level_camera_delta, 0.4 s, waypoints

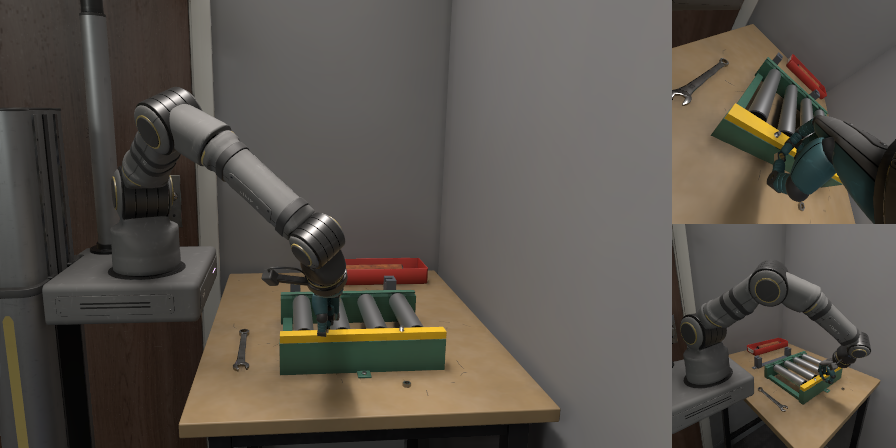R -12 373 861, 0 100 0, 23 0 97, 3, tips 15 27 90, 15 49 91, 5 37 53. Base. Camera 465, 0 21 98, 100 -1 0

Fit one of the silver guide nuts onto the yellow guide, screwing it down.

R497506545500469500497t500503499i501497498m500500500 B500500500
